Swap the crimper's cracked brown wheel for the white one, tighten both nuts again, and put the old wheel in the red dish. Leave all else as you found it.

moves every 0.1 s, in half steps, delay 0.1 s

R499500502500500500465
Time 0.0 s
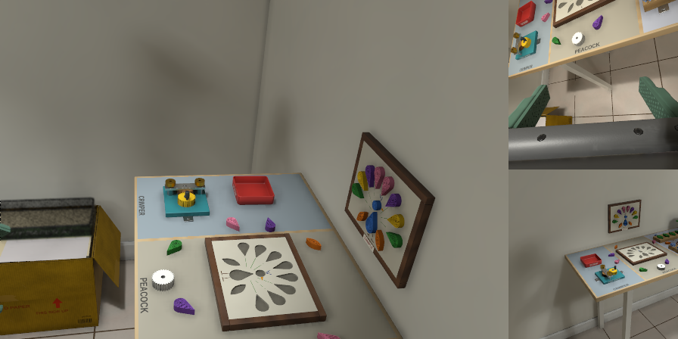C528 R426620380558565550525544414110e357513407

R503500509496496499500
R508502522490488499500
R513504542488484498500
R521506564488484498500
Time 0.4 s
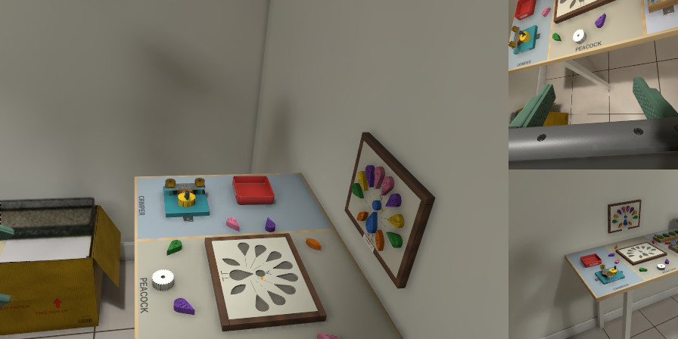C528 R427620384555567550530539413084e358513408

R527508583486484497500
R533510596486484497500
R535512603488482498500
R535512604489482496500
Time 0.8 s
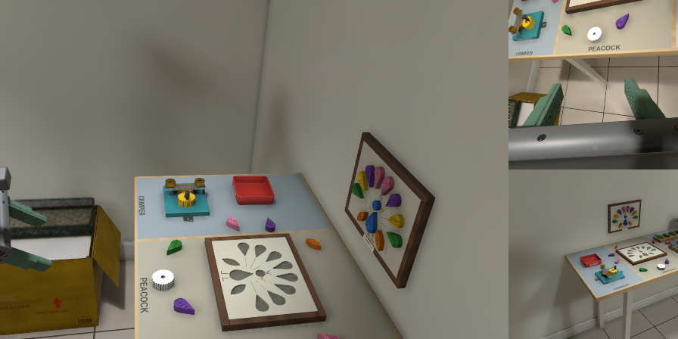C528 R434623403550571550542530414075e358512416

R535512603489484496500
R535512603488484498500
R535512603490482499500
R535512603491482497500
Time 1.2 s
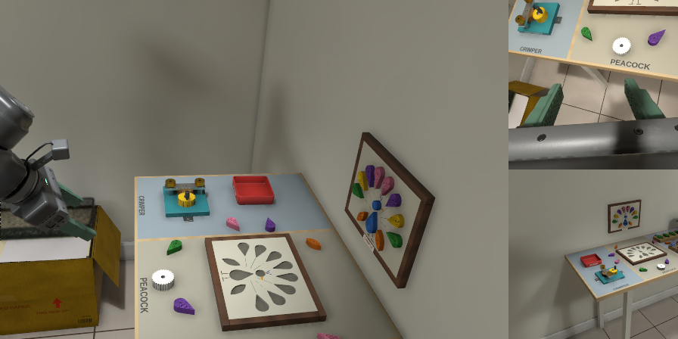C528 R442626426545575549554522418075e359511424

R535512603491482497500
R535512603491480497500
R537512603492482497500
R537510603492482497500
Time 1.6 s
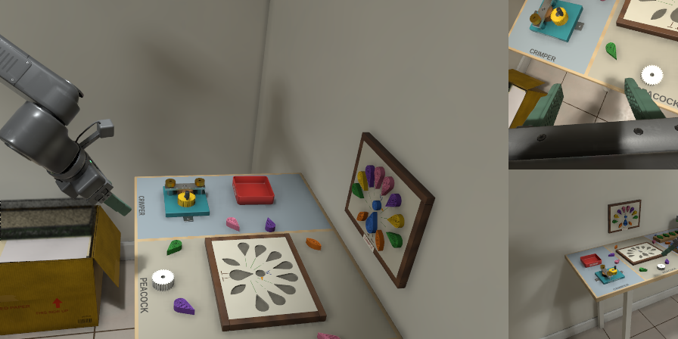C528 R450629449539578550566514426075e365512431

R535510603492480497500
R536512601492480497500
R536512601492482497500
R536512601492482497500
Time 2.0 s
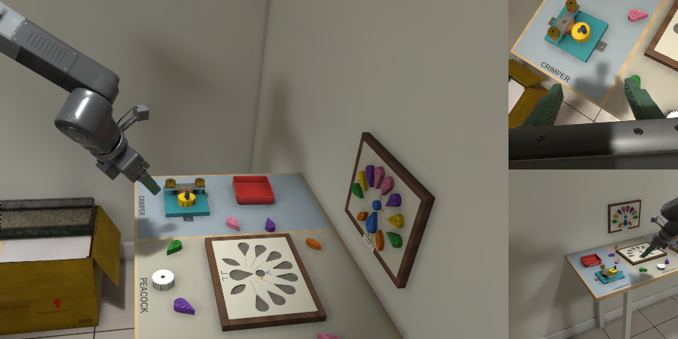C528 R459632471533580550576509436075e374515439

R534512600492480497500
R533510597492480497500
R526508580495480496500
R518504554495480496500
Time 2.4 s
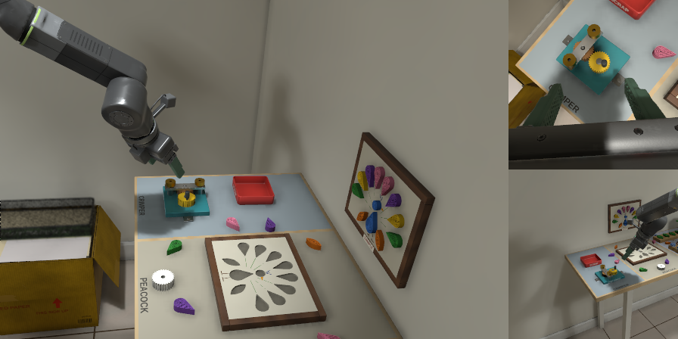C528 R466634494526583549585504448075e383521451

R510502533495480496500
R508500522494480498500
R504500512496486499500
hold
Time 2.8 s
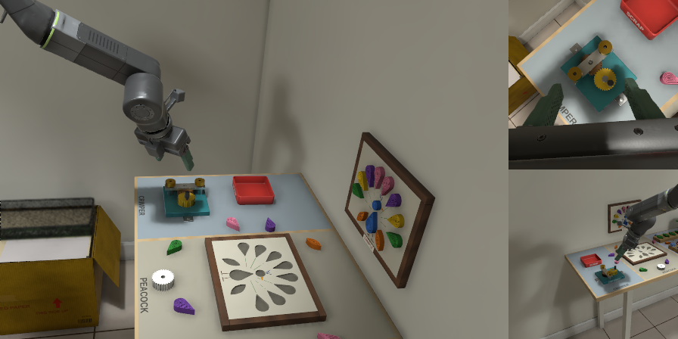C528 R469635501520585549592500461075e387524456

hold
hold
R498498499
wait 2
R496496499
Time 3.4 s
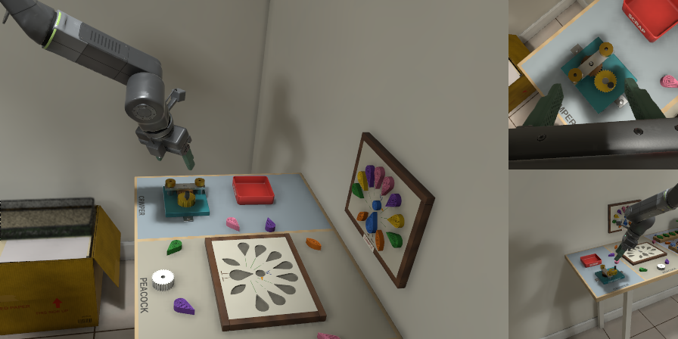C528 R469635502520585549592500462075e388525456

hold
hold
R496500499497500501467
R494510504487504506500
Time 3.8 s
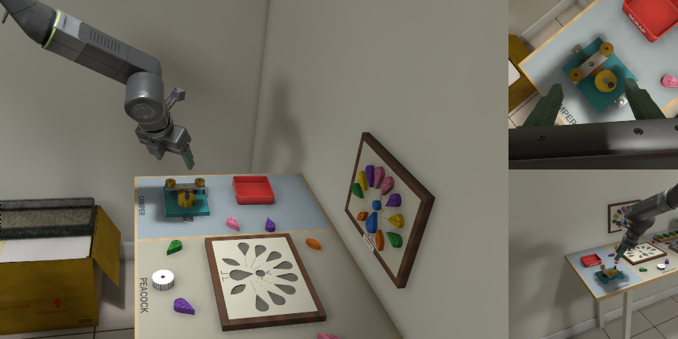C528 R469635502520585549592500462075e388524456

R491522514474508514500
R487538525469508517500
R485548531467510516500
R483550532467510516500
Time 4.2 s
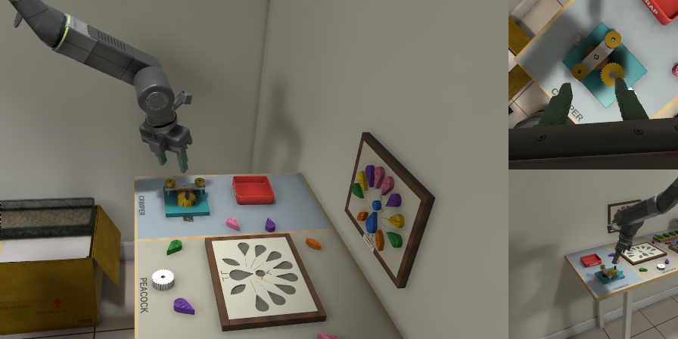C528 R467642506512594531590502457042e390528463

R484546530468510514500
R487534521468510514500
R491522514470510513500
R494510504483506507500
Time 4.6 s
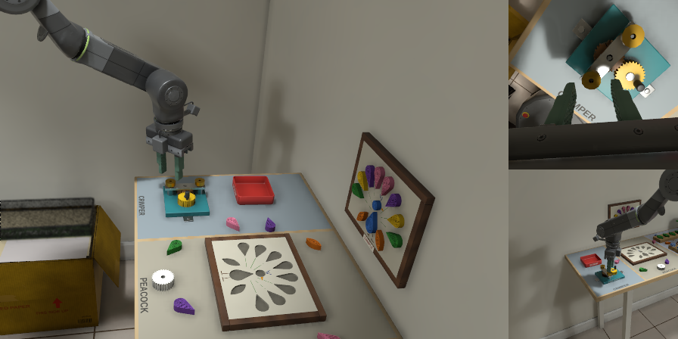C528 R464651512502600505586501449042e394537476

hold
R497496497500500500500
hold
R500502500
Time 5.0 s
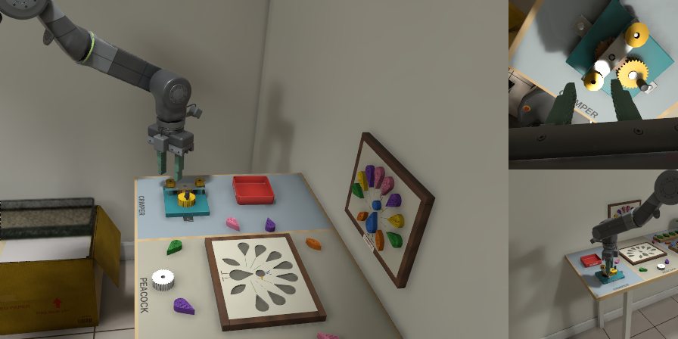C528 R464652512500600500585500448042e396539479

R500512500
R498522499
R499526497
R499524497
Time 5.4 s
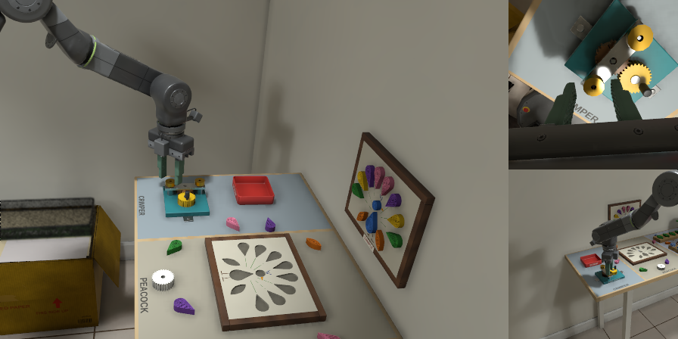C528 R464656512500600500585500448042e397541480

R499514497500500500500
hold
hold
R498496499500500500471
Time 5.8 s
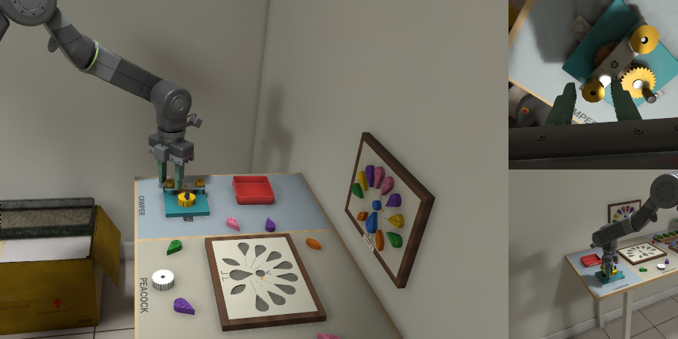C528 R464659512500600500585500448042e398543481

hold
hold
hold
hold
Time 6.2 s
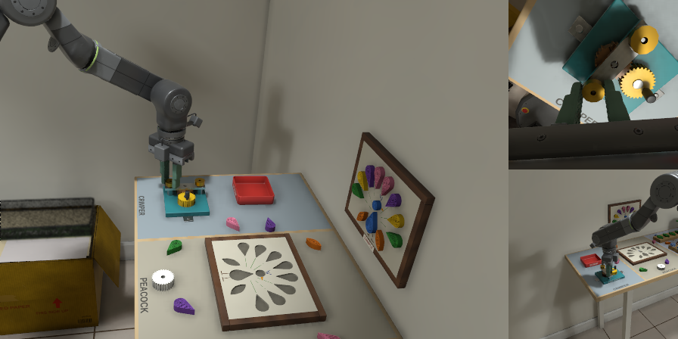C528 R464658512500600500585500448025e398543481

hold
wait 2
R499498497500452500500
R499498497500404500500
R499498497500388500500
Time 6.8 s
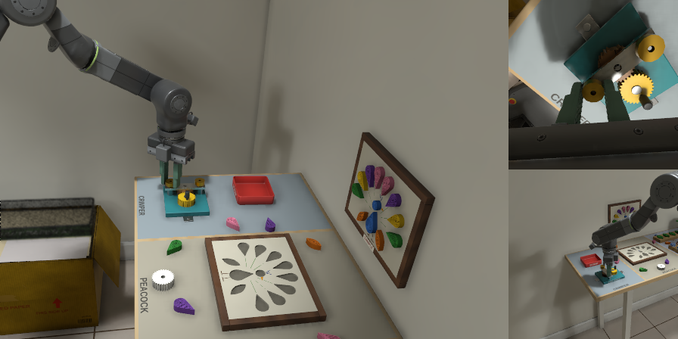C528 R464658512500600500596500471025e398543481

R498498499500386500500
R498496499500386500500
R498496499500386500500
R499496497500386500500
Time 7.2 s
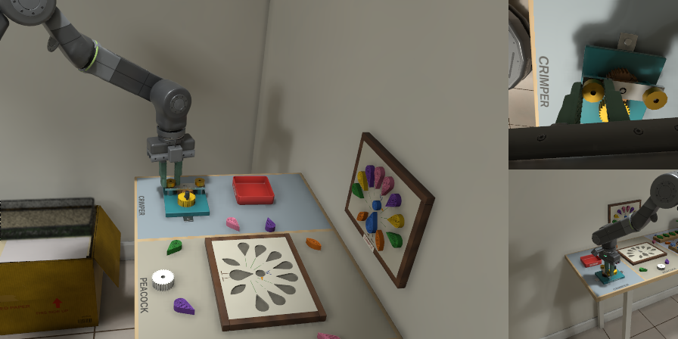C528 R464658512500600500584500555025e398542481

R499496497500386500500
R499496497500386500500
R498496499500388500500
R498494499500388500500
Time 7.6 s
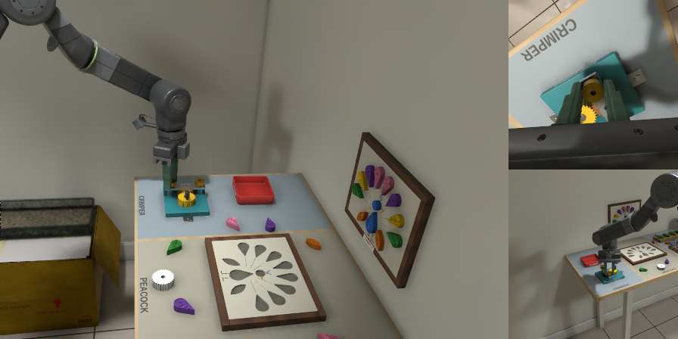C528 R464658512500600500512500599025e398542481

R498494499500386500500
R498494499500386500500
R498494499500386500500
R498494499500386500500
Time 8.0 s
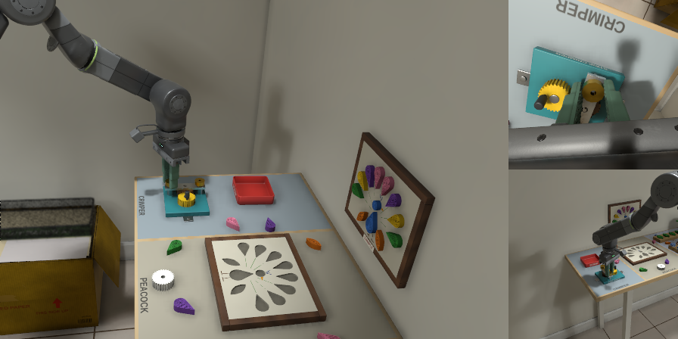C528 R464658512500600500432500573025e398542481

R498494499500386500500
R498492499500386500500
R498492499500386500500
R498492499500386500500
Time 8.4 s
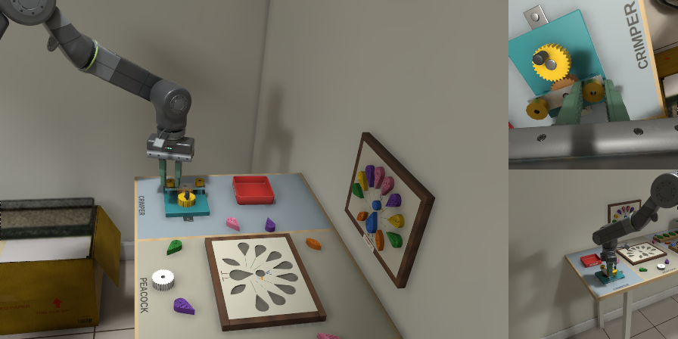C528 R464658512500600500400500494025e398542481

R498492499500388500500
R498492499500388500500
R498492499500386500500
R498490499500386500500
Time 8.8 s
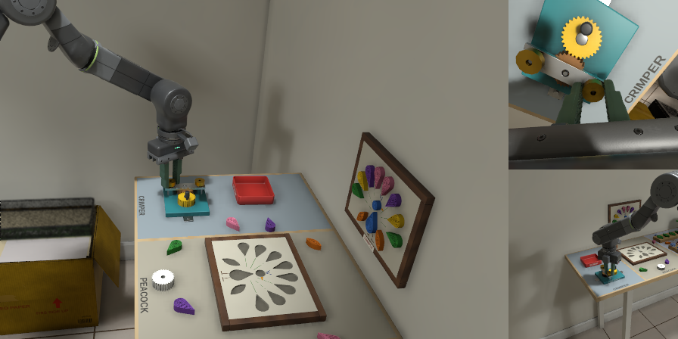C528 R464658512500600500440500420025e398542481

R498490499500394500500
R496490499500434500500
hold
hold
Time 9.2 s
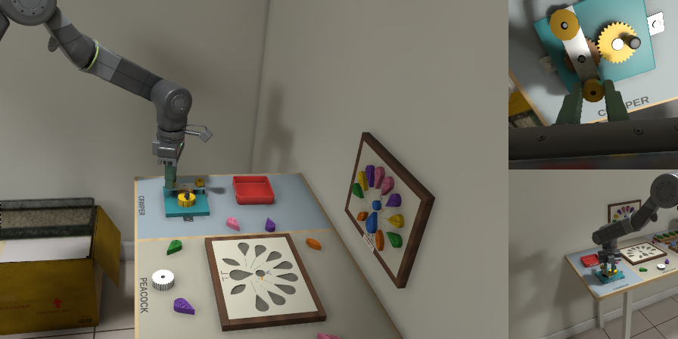C528 R464658512500600500497500400025e398542481

R496490499500500500500
hold
R496490499500500500512
hold
hold
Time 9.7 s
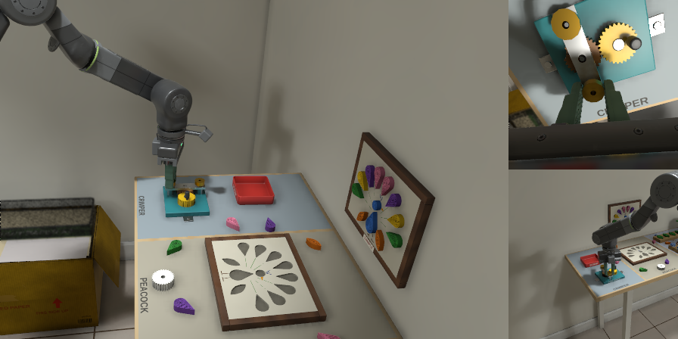C528 R464658512500600500498500400025e398542481

R496490499500502500500
R499500497500510500500
R501502498500550500500
R499500497500592500500
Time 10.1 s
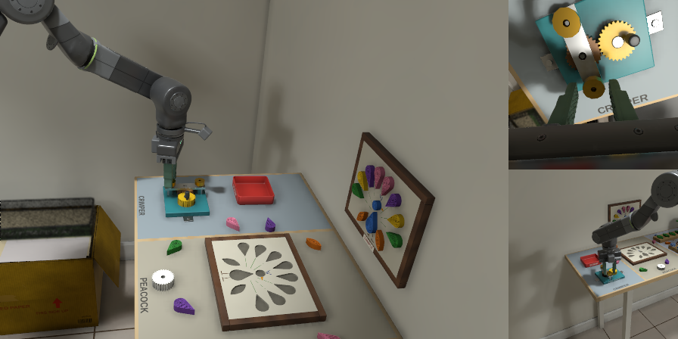C528 R464657512500600500495500400037e398542481

R496500499500610500500
R498500499500612500500
R498500499500614500500
R499498497500614500500
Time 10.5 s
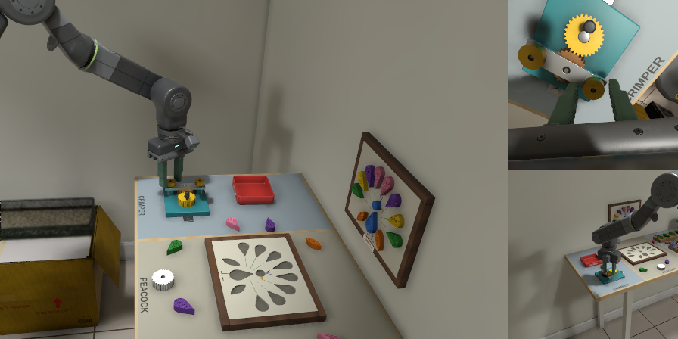C528 R464657513500600500427500432037e398542481

R497498497500612500500
R499498497500614500500
R498500499500614500500
R498500499500614500500
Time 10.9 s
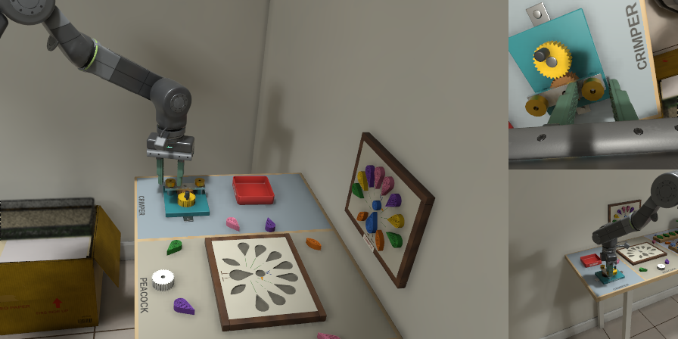C528 R464657512500600500401500513037e398542481

R499498497500614500500
R499498497500612500500
R498498499500612500500
R498498499500614500500
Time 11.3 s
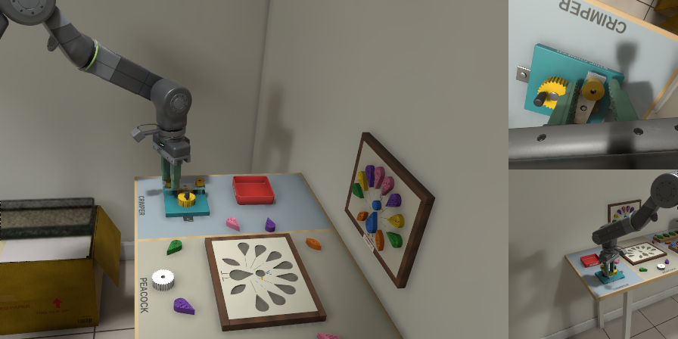C528 R464658512500600500446500584037e398542481

R499498497500614500500
R499500497501614498500
R498500499501614498500
R496498499500612500500
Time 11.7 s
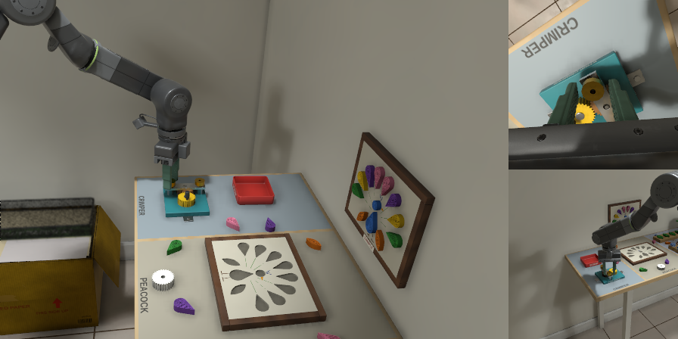C528 R464658512500600500530500595037e398542481

R499498497500612500500
R499498497500614500500
R498498499501614498500
R498498499501614498500
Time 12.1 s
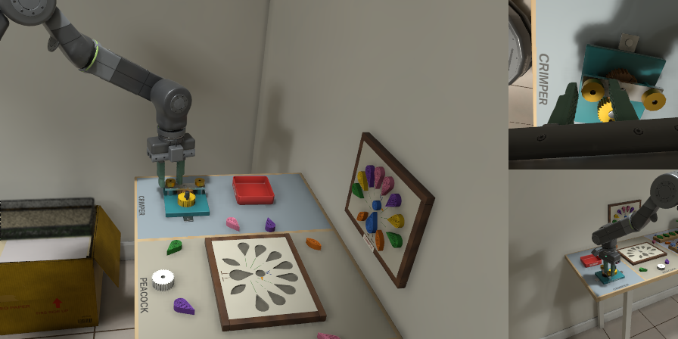C528 R464658512500600499592500539037e398542481

R498498499500612500500
R499498497500604500476
R499500497501566498500
hold
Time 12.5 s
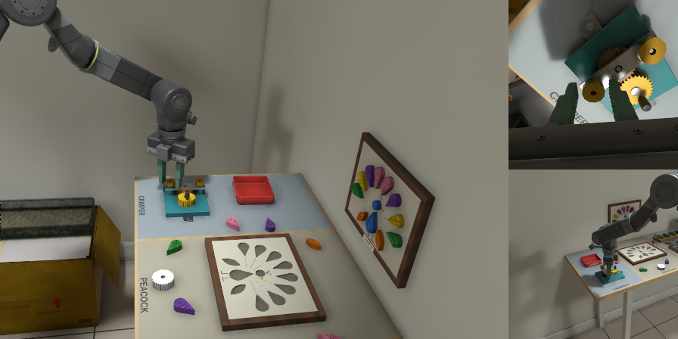C528 R464658512500600499590500457037e398543481

R498498499500502500500
hold
hold
R498498499502492501500
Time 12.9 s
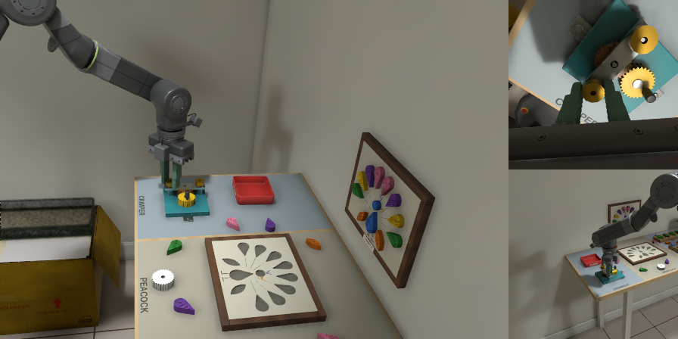C528 R464658512500600499585499448025e398543481

R498498499500452500500
R498496499500408500500
R498496499500390500500
R499496497500388500500
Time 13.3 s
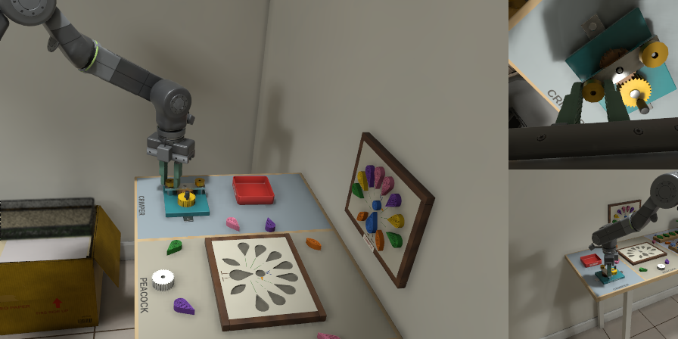C528 R464658512500600500598500482025e398542481

R499496497500386500500
R499496497500386500500
R498494499500388500500
R498494499500388500500
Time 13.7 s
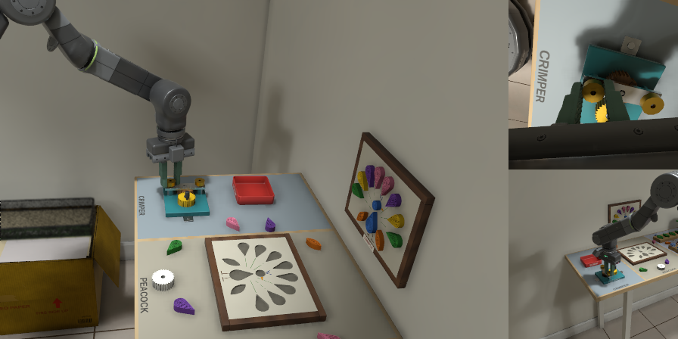C528 R464658512501600500577500564025e398542481

R498494499500386500500
R498494499500386500500
R498494499500386500500
R498494499500386500500
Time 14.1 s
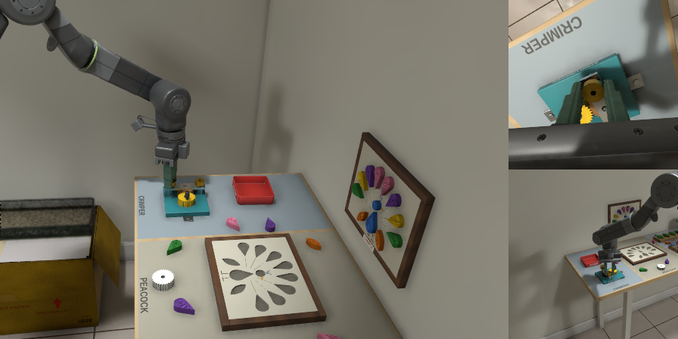C528 R464658512500600500501500600025e398542481

R498492499500386500500
R498492499500386500500
R498492499500386500500
R498492499500386500500
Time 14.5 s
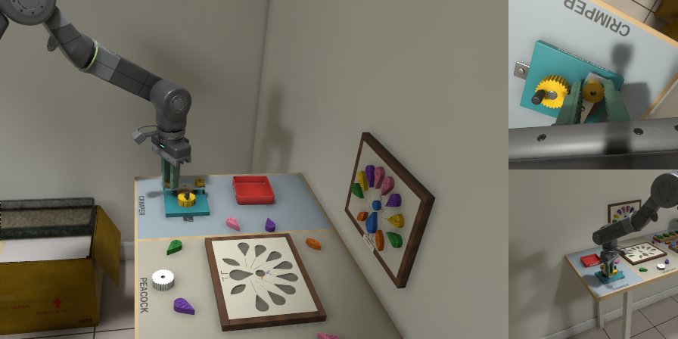C528 R464658512500600501424500565025e398542481

R498492499500386500500
R498492499500388500500
R498490499500388500500
R498490499500386500500
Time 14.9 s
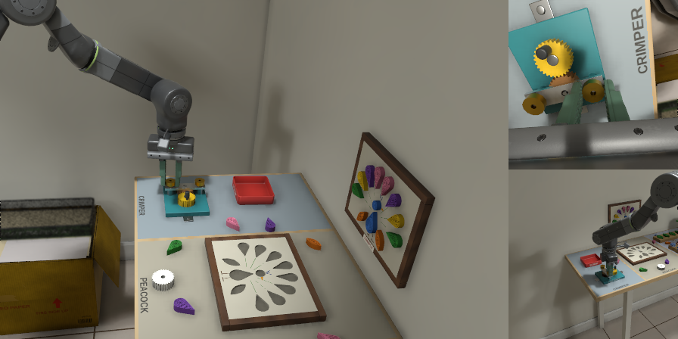C528 R464658512499600500401499484025e398542481

R498490499500386500500
R498490499500386500500
R498490499500386500500
R498490499500394500500
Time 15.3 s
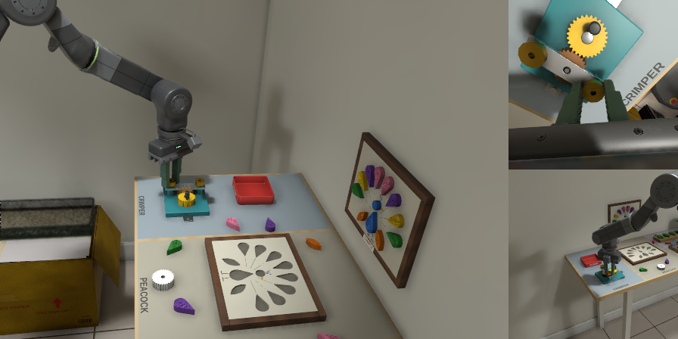C528 R464658512499600500449500414025e398542481

R498490499500434500500
hold
hold
hold
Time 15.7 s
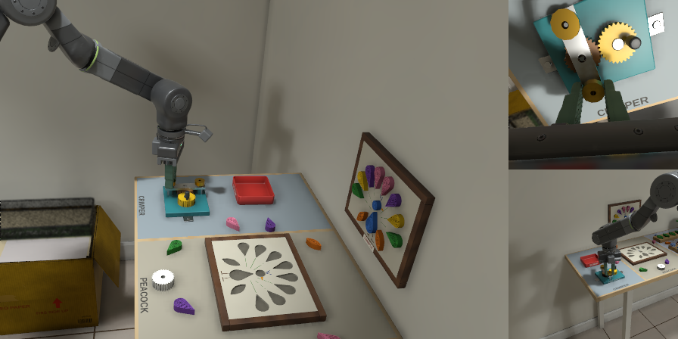C528 R464658512500600500497499400025e398542481

R496490499500500500512
hold
hold
hold
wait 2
